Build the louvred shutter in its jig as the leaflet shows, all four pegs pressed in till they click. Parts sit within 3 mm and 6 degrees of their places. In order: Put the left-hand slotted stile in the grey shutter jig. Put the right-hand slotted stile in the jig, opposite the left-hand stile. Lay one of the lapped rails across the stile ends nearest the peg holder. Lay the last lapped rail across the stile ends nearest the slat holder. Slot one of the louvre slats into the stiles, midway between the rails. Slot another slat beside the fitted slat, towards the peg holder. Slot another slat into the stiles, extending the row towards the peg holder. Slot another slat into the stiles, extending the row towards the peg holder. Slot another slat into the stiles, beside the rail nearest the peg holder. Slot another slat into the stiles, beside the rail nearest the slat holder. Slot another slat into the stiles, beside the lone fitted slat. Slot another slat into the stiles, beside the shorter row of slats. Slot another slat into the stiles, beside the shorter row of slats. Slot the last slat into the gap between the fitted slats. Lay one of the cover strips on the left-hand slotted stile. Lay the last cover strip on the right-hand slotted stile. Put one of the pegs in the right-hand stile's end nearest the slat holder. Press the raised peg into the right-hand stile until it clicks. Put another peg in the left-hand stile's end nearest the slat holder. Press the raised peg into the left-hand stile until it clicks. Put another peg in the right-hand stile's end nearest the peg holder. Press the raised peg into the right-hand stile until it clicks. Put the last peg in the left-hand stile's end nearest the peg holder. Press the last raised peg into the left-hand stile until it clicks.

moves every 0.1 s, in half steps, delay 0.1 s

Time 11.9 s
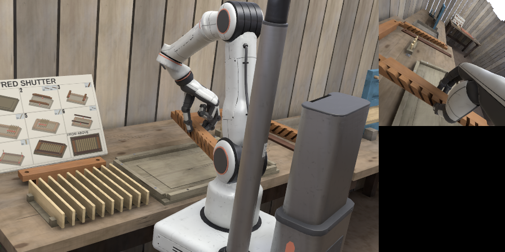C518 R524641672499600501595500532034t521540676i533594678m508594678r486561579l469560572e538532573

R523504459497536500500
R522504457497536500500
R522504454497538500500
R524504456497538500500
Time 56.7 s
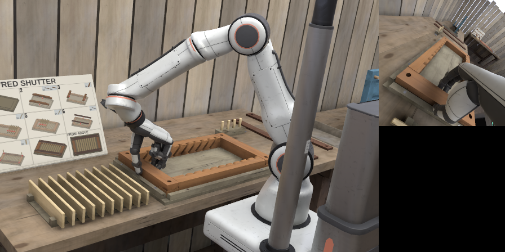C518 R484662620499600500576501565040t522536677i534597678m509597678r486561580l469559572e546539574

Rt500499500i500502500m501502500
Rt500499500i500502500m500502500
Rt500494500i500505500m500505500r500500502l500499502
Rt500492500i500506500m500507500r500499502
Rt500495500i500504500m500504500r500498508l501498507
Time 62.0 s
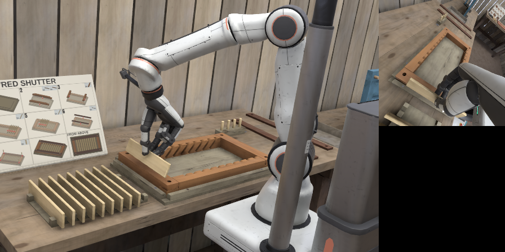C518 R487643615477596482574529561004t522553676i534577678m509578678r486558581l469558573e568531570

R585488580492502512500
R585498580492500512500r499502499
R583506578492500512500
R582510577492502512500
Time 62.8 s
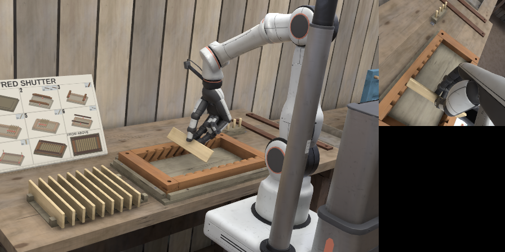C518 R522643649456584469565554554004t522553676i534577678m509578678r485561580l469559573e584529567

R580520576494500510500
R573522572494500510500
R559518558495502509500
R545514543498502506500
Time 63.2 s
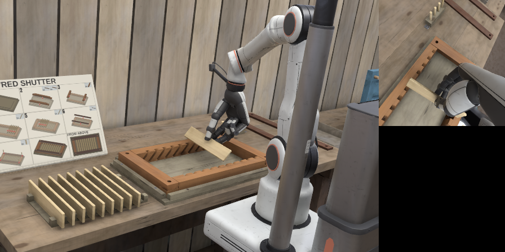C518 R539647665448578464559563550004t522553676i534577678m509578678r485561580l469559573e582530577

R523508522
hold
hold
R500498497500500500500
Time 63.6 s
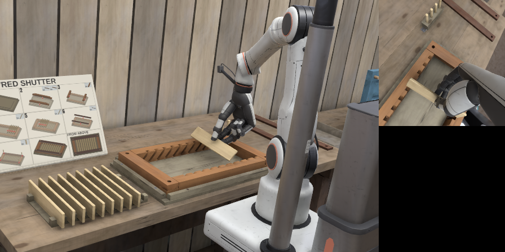C518 R543649669447576463558564550004t522553676i534577678m509578678r485561580l469559573e582531583

hold
hold
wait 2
R498500499
R497502497
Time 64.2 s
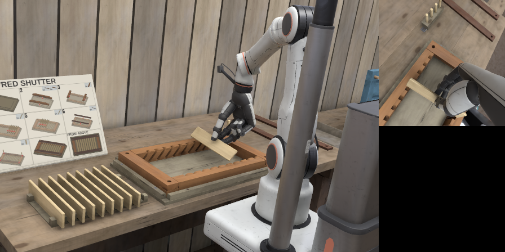C518 R543648669447576463558565549004t522553676i534577678m509578678r485561580l469559573e582531582

hold
hold
hold
R503500497501502496500
R502502494502504494500
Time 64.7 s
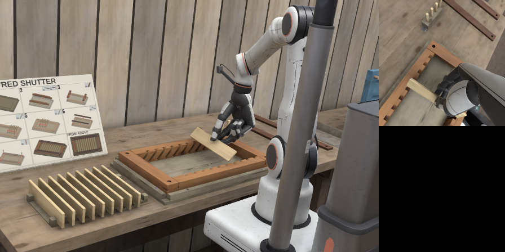C518 R543649669447576463558565549004t522553676i534577678m509578678r485561580l469559573e581531583

R498506493
R495510493501500498500
R494512492
R492512491
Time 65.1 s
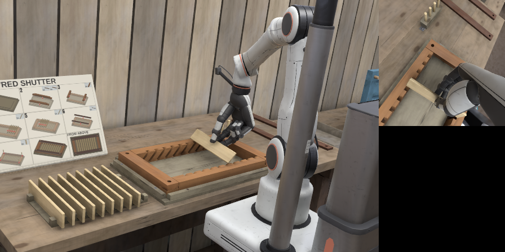C518 R542651668448578465561562549004t522553676i534577678m509578678r485561580l469559573e581531582

R495510490
R499506489
R501504490
R499508492
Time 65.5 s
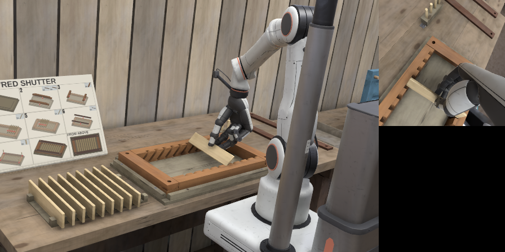C518 R541653666448578465561562549004t522553676i534578678m509578678r485561580l469559573e581531581

R495512490
R492512491498498499500
R491512492497496497500
R491510495495496496500t498509497i499495498
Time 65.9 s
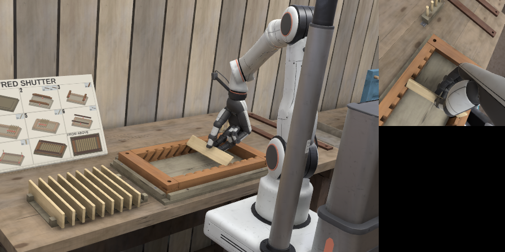C518 R540655665449578465561562550004t523553676i534578678m509578678r485561580l469559573e580531582

R488514492495496496500
R486518491497496497500
R485518490498498499500
R486518488
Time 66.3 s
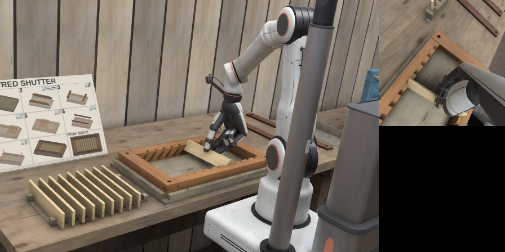C518 R537658664452579461561562550004t522553676i534577678m509578678r485561580l469559573e579532585

R489516491
R494512492
R497506495
hold
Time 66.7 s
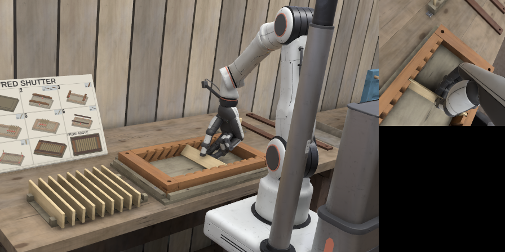C518 R534662662452579460561562549004t522553676i534577678m509578678r485561580l469559573e577532587

hold
Rt499507498i499497499
Rt500502500i500499500m500499500
Rt500499500i500501500m500501500
Rt500499500i500501500m500501500
Rt500498500i500502500m500502500
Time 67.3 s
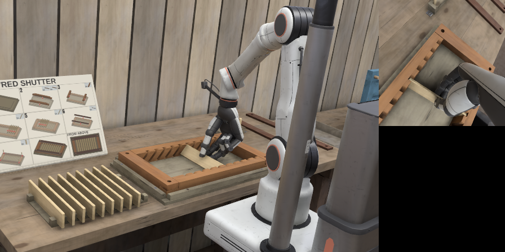C518 R534662662452579461561562549006t522551677i534578678m509579678r485561580l469559573e577532587

Rt500498500i500503500m500503500
Rt500497500i500504500m500504500
Rt500498500i500505500m500504500r500498503l501498503
Rm500503500r501496505l501497504
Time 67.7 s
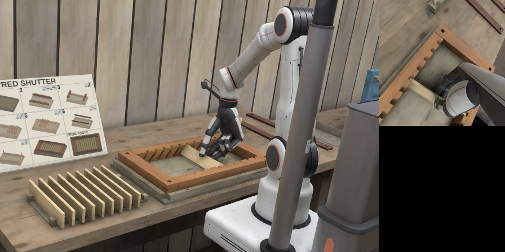C518 R534662662452579461561562549011t522549677i534581678m509582678r485561580l469559573e577532587

Rr500497509l501498507
R502496501t500501500i500499500m500499500r500500506l500499505
R510478506m500499500r500500504
R514458509501500498500r500500503l500500502
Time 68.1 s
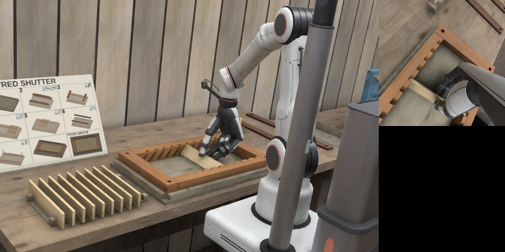C518 R534662662452578461561562549015t522548677i534584678m509585678r486558588l469556579e577532587

R489444483504500495500r500500503l501500502
R456444450508500491500r500500503l501500502
R433454430510498488500r500500503l501500502
R427468425509498486500l500500502
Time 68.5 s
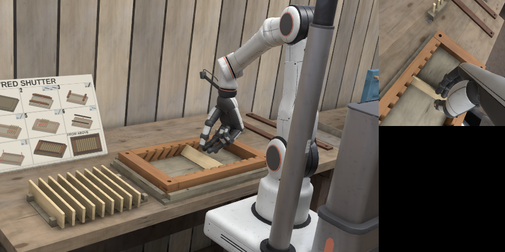C518 R531651658455582464563558551013t522549677i534583678m509584678r486558592l469556582e580530577

R423480424508498488500
R421488423508498491500l500499501
R420494422508500491500
R420496422506500490500
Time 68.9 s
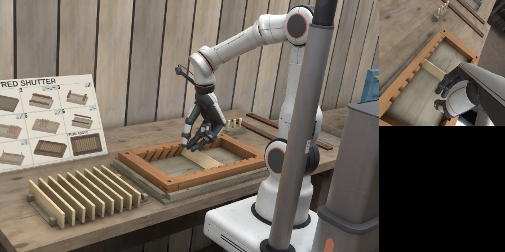C518 R515647642463588470568547556013t522549677i534583678m509584678r486558594l469556584e581529569

R420498424506498490500
R420502424508498491500
R421506426508498491500
R421510426506498490500
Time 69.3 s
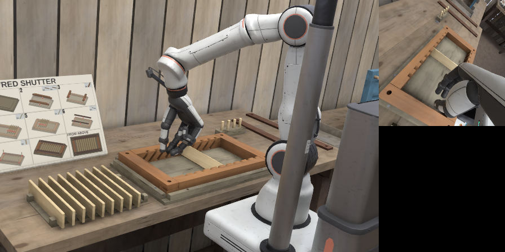C518 R497646625472593478572536559013t522549677i534583678m509584678r486557594l469555584e576530570

R418514423506500490500
R418518423508500491500
R423520427508498491500
R429520432506498492500
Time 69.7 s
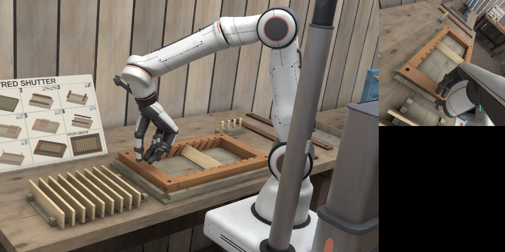C518 R480649609481597485575525562013t522549677i534583678m509584678r486557594l469555584e561533571

R441518442505500494500
R458514459503500497500
R480506480
hold
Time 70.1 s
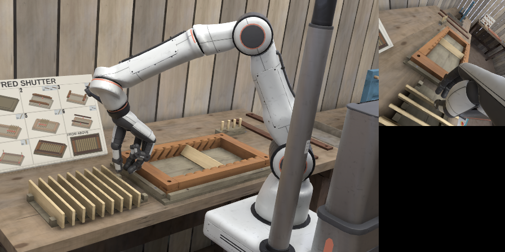C518 R467653596487599490576516563013t522549677i534583678m509584678r486557594l469555584e546538569

hold
hold
hold
hold
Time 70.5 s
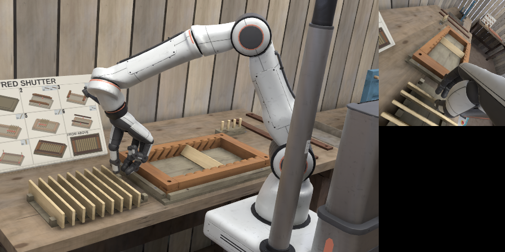C518 R466654596486598489576518563013t522549677i534583678m509584678r486557594l469555584e546539569

hold
R503498503
hold
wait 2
R501512498
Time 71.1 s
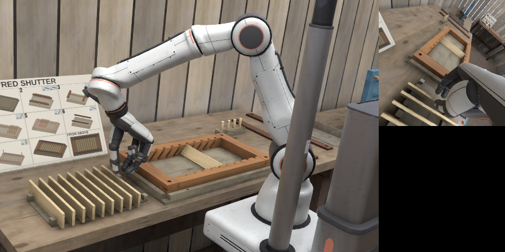C518 R466653596486598489576518563013t522549677i534583678m509584678r486557594l469555584e546538569

R500526497500500497500
R500528497
R501522498
R504518501
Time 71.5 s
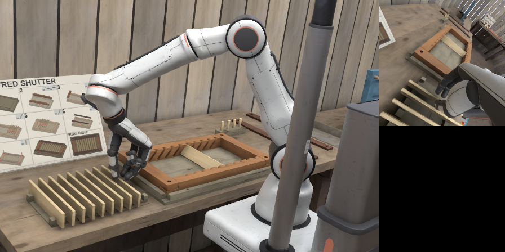C518 R466659596488599489576517563013t522549677i534583678m509584678r486557594l469555584e543540569

R506514502
R509510505
R508508506
R506504505
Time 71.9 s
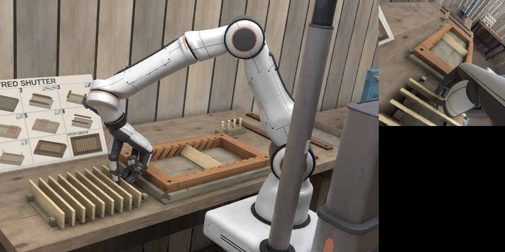C518 R467662596488599489576517563013t522549677i534583678m509584678r486557594l469555584e542541569

hold
R503498500
Rt499503500i500497500m500497500
Rt499506500i500495500m500495500
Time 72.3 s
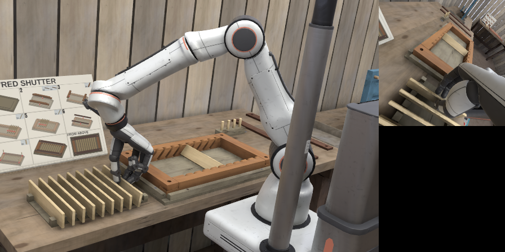C518 R467663597487599489576517563013t522549677i534583678m509584678r486557594l469555584e542541569

Rm500495500
Rt500505500i499495500m500495500
Rt501503499i499499500m500499500
Rt501507498i499498499m500498499r500500498l501501499
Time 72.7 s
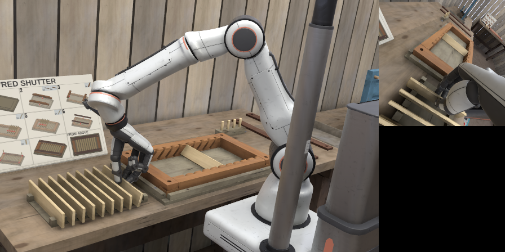C518 R467662597487599489576517563005t521553678i534579679m509579679r486557594l469555584e542541569

Rt501511496i499496498m499497497r500500496l501501496
Rm499495497r500500496
Rt501511496i499494498r500500496l501501496
Rt501510497m500494498r500500496l501501497
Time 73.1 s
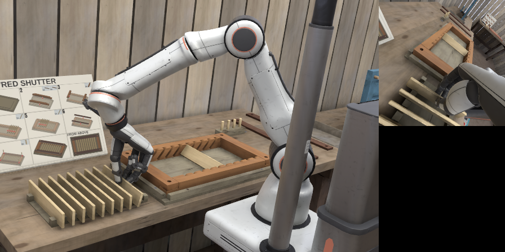C518 R467663597487599489576517563004t521554677i534579678m509579678r486557590l470556581e542541569

R503494500r500500496l501501497
R506476502m500495498r500501496l500501497
R511454509t501511497r500501496l500501497
R526440522499502504500
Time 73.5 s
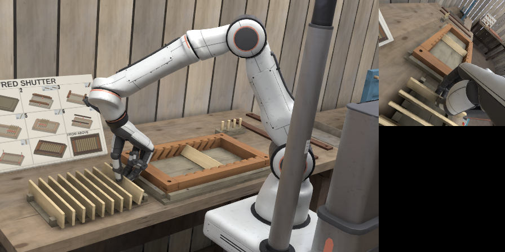C518 R468659597487599489576517563004t521554677i534578678m509579678r486558585l470558576e543540569

R541438535496502507500r499501496l500501497
R555438549494500508500
R563444559494500508500
R571452565495500509500r500502498l500501499
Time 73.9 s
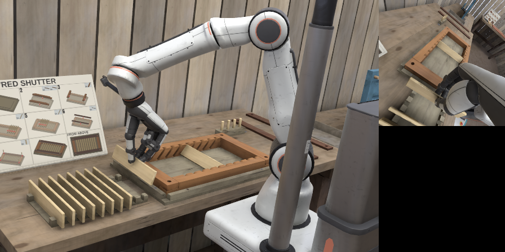C518 R477646606482597485575523562004t521554677i534578678m509579678r486559581l469559573e557534570

R575462569494500510500
R578476572492502509500
R580486576494502510500
R580494576494502510500
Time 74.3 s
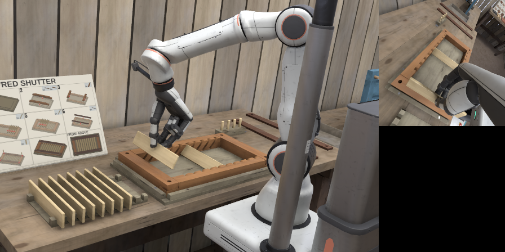C518 R493639621474594480573533560004t521554677i534578678m509579678r486560579l469560572e575530569

R581498574494500510500
R580500573494500510500
R581500574495502509500
R580500576495502509500
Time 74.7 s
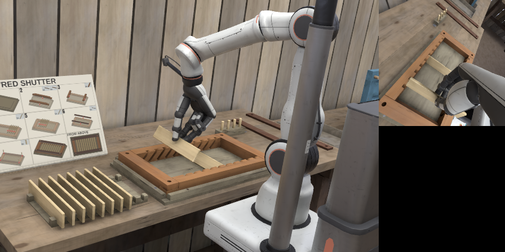C518 R510638637465590474569544557004t521554677i534578678m509579678r486560579l469560572e584529566

R579500574494500510500
R577502573494502510500
R579506574495502509500
R577514573495500509500
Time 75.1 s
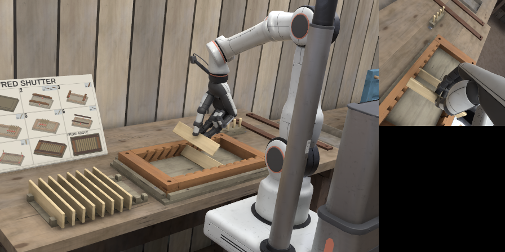C518 R527638653456584469565554554004t521554677i534578678m509579678r486560579l469560572e584529567

R574522570495502509500
R574530570495502509500
R568536562495502509500
R554534551496502507500
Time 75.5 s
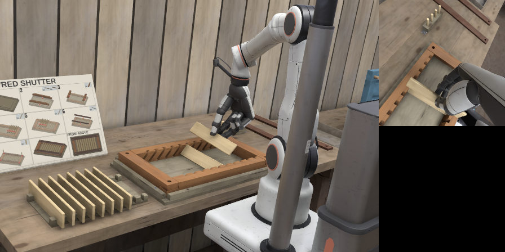C518 R543644669450579464560562551004t521554677i534578678m509579678r486560579l469560572e582530577

R536524535499500504500
R517512517
R506504502
R500500497501502498500
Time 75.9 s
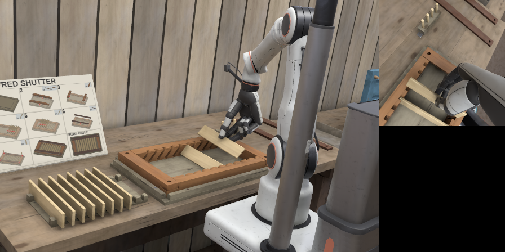C518 R550648676447576463558565550004t521554677i534578678m509579678r486560579l469560572e582532587

hold
hold
hold
R497498497
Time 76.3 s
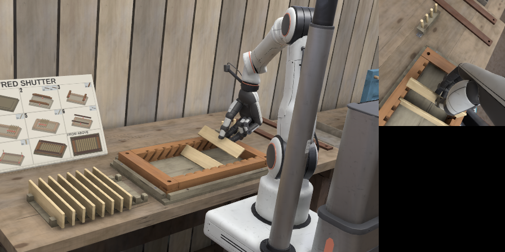C518 R550648675447577463559564549004t521554677i534578678m509579678r486560579l469560572e582532587

hold
hold
hold
R500500497503500497500
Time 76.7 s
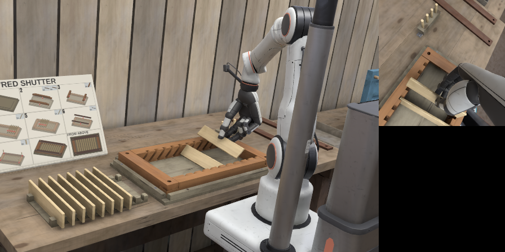C518 R549648675447577463559564549004t521554677i534578678m509579678r486560579l469560572e582532587

R500500494505502494500
R500500494506502492500
R500500494505502491500
R497506495
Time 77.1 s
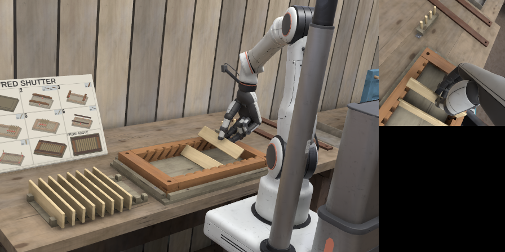C518 R549649675450580467562560551004t521554677i534578678m509579678r486560579l469560572e582531585

R495510493
R494512492500500500500
R492512491
R496510489
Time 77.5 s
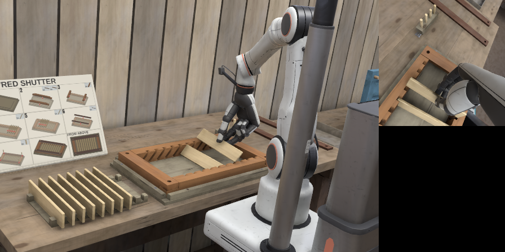C518 R548651673452581467563558551004t521554677i534578678m509579678r486560579l469560572e581531584

R499506489
R499506492
R498508493
R495510493
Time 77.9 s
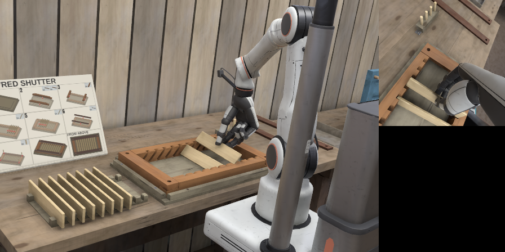C518 R547653672452581467563558551004t521554677i534579678m509579678r486560579l469560572e581531583

R492510491498498499500
R491510492497496497500
R490510494495496496500
R487514494495496496500
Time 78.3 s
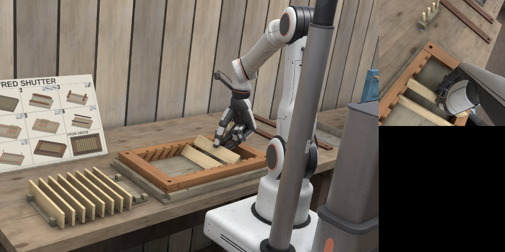C518 R546655670453581465563558551004t522554677i534579678m509579678r486560579l469560572e580531585

R485518493497496497500
R485518490
R488516490t499510497i499495499r499501500
R489516491
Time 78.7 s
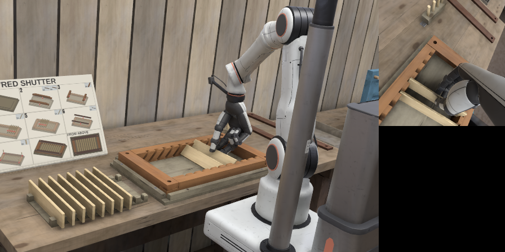C518 R542659669456581463563558551004t521554677i534579678m509579678r486560579l469560572e579532588

R492514491
hold
R500500497
hold
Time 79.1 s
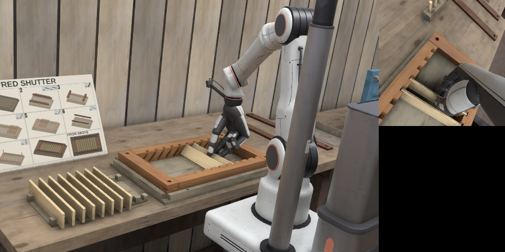C518 R541662667455581463563558551004t521554677i534578679m509579678r485561580l469560572e578533588

hold
Rt500505498i500498499m500497499
Rt501500500i500499500m500499500
Rt500499500i500501500m500501500
Rt500499500i500502500m500502500
Rt500498500i500503500m500503500
Rt500497500i500503500m500503500
Rt500496500i500505500m500505500r500497504l501497503
